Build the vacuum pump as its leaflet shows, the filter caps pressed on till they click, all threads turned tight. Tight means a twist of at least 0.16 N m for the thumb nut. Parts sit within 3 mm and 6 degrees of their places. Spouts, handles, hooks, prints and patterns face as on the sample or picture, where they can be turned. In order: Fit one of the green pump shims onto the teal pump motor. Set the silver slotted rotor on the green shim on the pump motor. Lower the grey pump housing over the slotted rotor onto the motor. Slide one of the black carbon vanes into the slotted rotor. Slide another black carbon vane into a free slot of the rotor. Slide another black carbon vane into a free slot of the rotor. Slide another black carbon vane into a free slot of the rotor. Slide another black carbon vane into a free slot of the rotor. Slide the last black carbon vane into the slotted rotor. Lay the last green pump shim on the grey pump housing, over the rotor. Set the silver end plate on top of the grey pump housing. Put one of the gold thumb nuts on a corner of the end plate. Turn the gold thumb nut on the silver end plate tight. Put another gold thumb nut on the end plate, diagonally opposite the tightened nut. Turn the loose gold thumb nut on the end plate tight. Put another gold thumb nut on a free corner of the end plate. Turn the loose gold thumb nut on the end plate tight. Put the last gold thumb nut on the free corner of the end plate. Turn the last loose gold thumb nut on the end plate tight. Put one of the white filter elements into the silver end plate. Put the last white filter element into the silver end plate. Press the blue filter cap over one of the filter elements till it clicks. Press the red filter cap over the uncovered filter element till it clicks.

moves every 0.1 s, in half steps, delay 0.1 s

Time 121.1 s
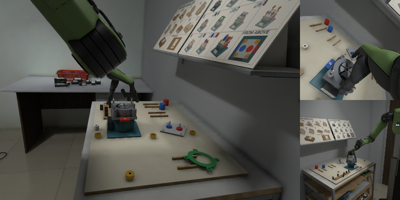C517 R478556428503600499594497535069t515490624i515603624m506544575r490540567e475505348

R475466523498486498500t500511501i500483501r500500499
R469462541496476498500t500512500i500486500
R466470552494470499500t500511500i500486500
R469488559494468499500t500512500i500486501
R473506561496466502500t500513500i500487500
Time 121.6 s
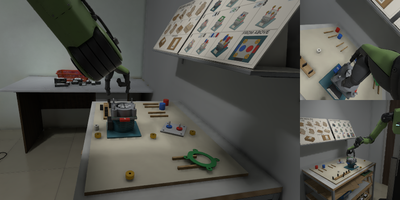C517 R470549439505600496584498555039t515508625i515580625m506544575r490540566e470509356

R475518562498466502500t500511500i500488500
R477524560498466500500t500510500i500488500
R476530556498466500500t500509500i500489500
R472534553500466500500t500510500i500494500
R468536551500466500500t500511500i500497500
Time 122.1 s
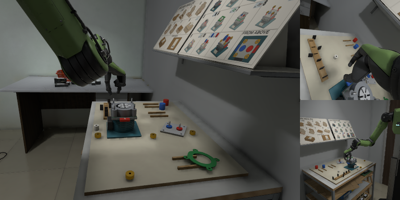C517 R463558456506600495559501581012t515526625i516562626m506544575r490540566e460515365

R466536549498466498500t500508498i501490497m500500499r500500499
R463536546498466498500t500502500i500499500
R459534546498468496500t501506498i501495498
R455532543498468496500t501516495i502487495m500500497r500500498
R453532543501466494500t500501500i499500500m500499500r500500501
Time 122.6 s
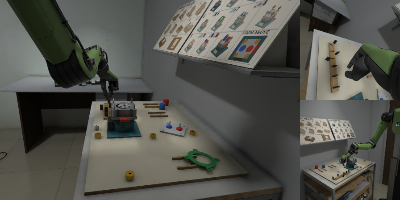C517 R453566468510599495534501594000t516538622i517552623m506544573r490540565e448519374

R455536545501466494500t500504499i500497499m500500499r500500499
R457536545501468494500t499493503i498510503m500500502r500500501
R463530540501474494500
R473524529500482496500
R484512514500490498500t500498500
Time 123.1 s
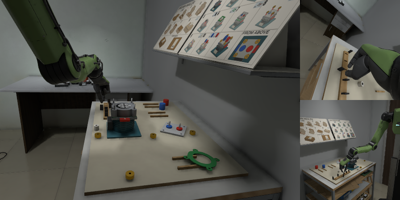C517 R443575479517599498508500600005t515533625i515561625m506544574r490540566e438519383

R496502504
hold
hold
R500504498502504502500
R498508496501508506500
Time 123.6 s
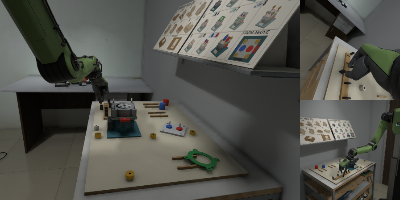C517 R443575480516599499507500600006t515532624i515561626m506544574r490540566e438519383

R498516496501510506500
R498522496501508506500
R498522498
R500518498
R500508500500500500500
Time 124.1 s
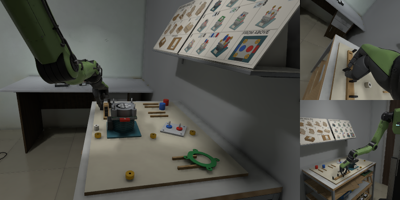C517 R442581479512599499513500599006t515532624i515561626m506544574r490540566e437519383

hold
R498500500
hold
Rt500504500i500496500
Rt500505500i501495500
Rt500505500i501494500
Rt500505500i501494500
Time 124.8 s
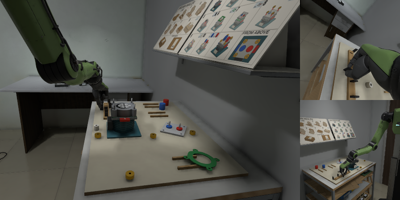C517 R442581479512599499513500599000t515536624i516557626m506544574r490540566e437519383

Rt500504500i500494500
Ri500497500
Rt501504499i501495498m500500499
Rt501508497i501492497m500500497r500500497
hold
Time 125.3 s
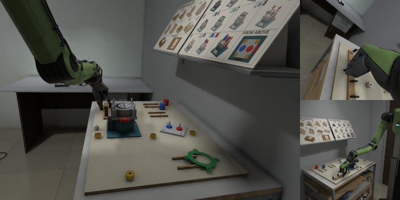C517 R442581479512599499513500599000t515538625i516553626m506544574r490540566e437519383

Rt501509497i502491497m500500497r500500497
Rm500500497r500500497
Rm500500497
Ri501491497m500500497r500500497
R500496500
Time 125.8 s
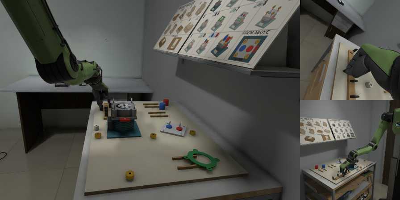C517 R442581479512599499513500599000t515539624i517553626m506544569r490540561e437519383

R500474500m500500497r500501498
R502448498498502498500
R514426487498504496500
R527418471501508494500t501508498m500501499r500501499
R543426455503510492500
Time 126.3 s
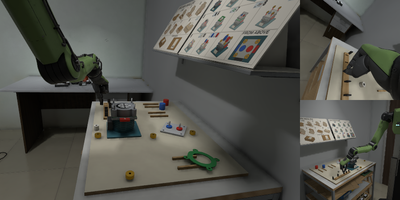C517 R444568477514599498515500599000t515539624i517553626m506544565r490541558e442519379

R555440444503510490500
R562454435503510488500
R562464429503510488500
R559472424501510488500
R555476420501510488500
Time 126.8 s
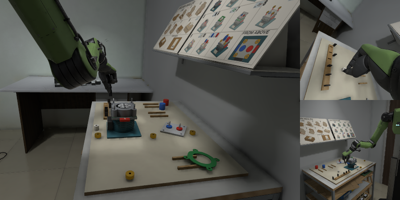C517 R462554457525597500525494597000t515539625i517553626m506545565r490542557e461515362

R550480413499508490500
R544484410497506490500
R538490410499506494500
R530498415
R517510442500502504500
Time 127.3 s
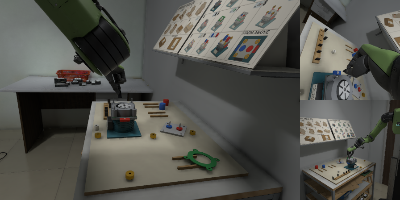C517 R473550435531595498530492595000t515539625i517553626m506545565r490542557e483496344

R505520472501500506500
R499516492
hold
hold
R498500498
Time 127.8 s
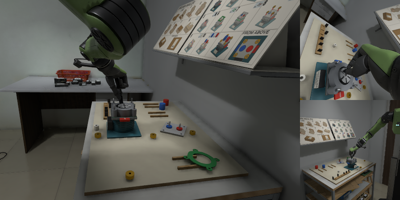C517 R474552430528596498530493595000t515539625i517553626m506545565r490542557e486492341

R498500498500502500500
R498504500502506504500
R496506502503510506500
R496504502503510506500
R496502500504508504500
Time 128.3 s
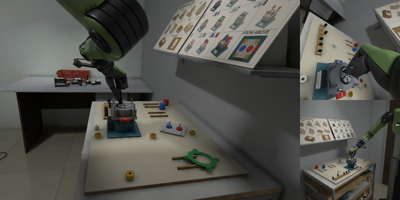C517 R473553429524597498536492593000t515539625i517553626m506545565r490542557e485493341

R498504500
R500506500500500502500
R500508500
R500510498500500502500
R502508498
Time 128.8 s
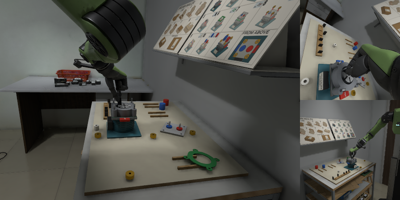C517 R473555429522597499537493592000t515539625i517553626m506545565r490542557e484494341

R504508498
R504508498
R502506498
R502506498502500502500
R502506500
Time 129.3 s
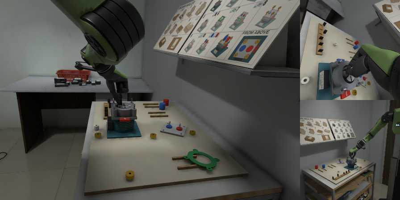C517 R474557429521598499538493592000t515539625i517553626m506545565r490542557e484494340

R500504500500500500500
hold
hold
Rt501506498i501493498
Rt500502499i500498499
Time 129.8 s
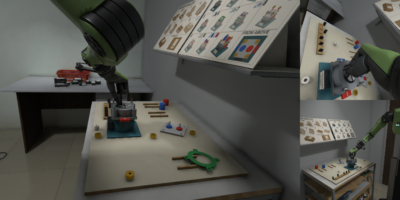C517 R474558429521598499538493592000t515539625i517554626m506545565r490542557e484494340

Rt500499500i500501500
Rt500498500i500502500
Rt500497500i500503500
Rt500496500i499504500
Rt500495500i499506500m500500502r500499504
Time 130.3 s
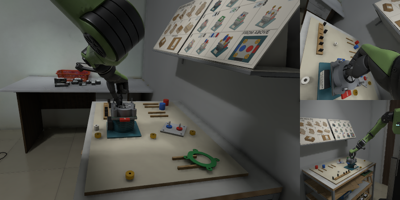C517 R474558429521598499538493592000t515536625i516556626m506545565r490542557e484494340

Rm500499507r500499505
Rr500499506
Rm500501503r500499505
Rm500500502
Ri500500499m500500502
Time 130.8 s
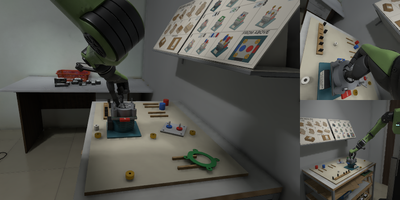C517 R474558429521598499538493592006t515532625i516562626m506545571r490540565e484494340

hold
Rm500500502
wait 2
R500482500500500496500
R498466502501496494500
R496474516497486488500
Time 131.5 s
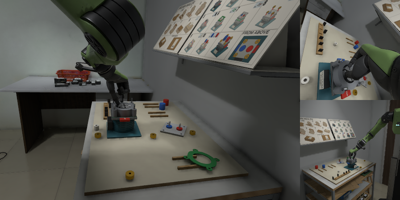C517 R474555429523597499537492593006t515532625i516561625m506544574r490540566e486492341

R496492534496478483500
R494504554496476483500
R490508569498474486500
R485512581499474488500
R480516584501474490500
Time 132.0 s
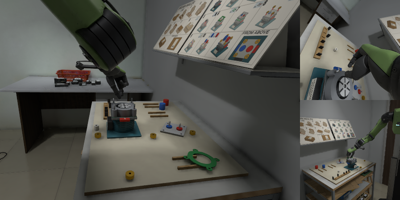C517 R472555445536593503513492599006t515532625i516561625m506544574r490540566e475505349

R474520584501474490500
R468524585499472490500
R462528582499472490500
R459530578499472490500
R457538576497472488500
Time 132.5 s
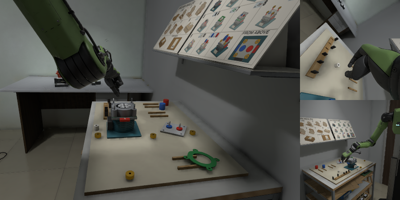C517 R465561466542590511490492599006t515532625i516561625m506544574r490540566e456517366

R458544572497472488500
R458548570495472487500
R460548568495474487500
R466538554497480490500
R476526537499486494500
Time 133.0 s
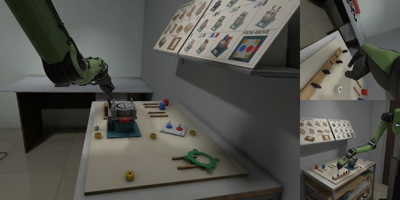C517 R454573486549585519465499594006t515532625i516561625m506544574r490540566e440518384

R488512519
hold
R498500498500500500500
hold
R498504500
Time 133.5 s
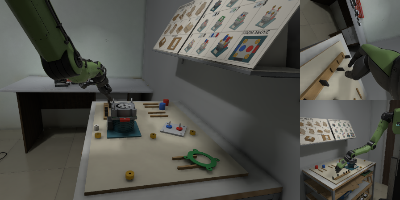C517 R452575490550584521461500592006t515532625i516561625m506544574r490540566e438517387

R498522498500498500500
R498538498
R500528498
R500508500
hold
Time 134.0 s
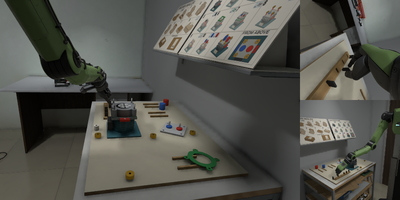C517 R451581489549584522460500592006t515532625i516561625m506544574r490540566e437517388

hold
Rt500506500i500496501
hold
Rt500506500i500495500
Rt500505500i501493500
Rt500505500i501493500
